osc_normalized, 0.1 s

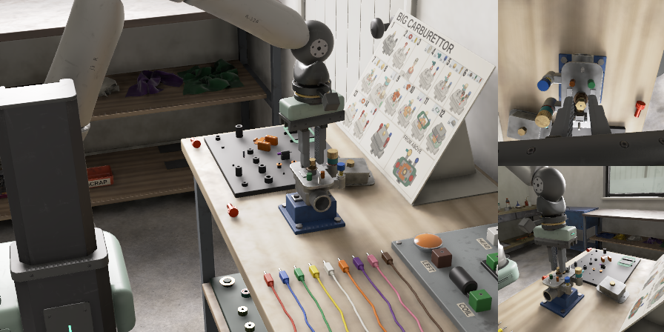R 34 -476 979, 0 0 -100, -14 99 0, 19. Camera -1285 -23 1649, 87 -22 -44, -26 -96 -3

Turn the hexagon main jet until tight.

[0.000, 0.000, 0.000, 0.005, -0.005, 0.321, 0.66]
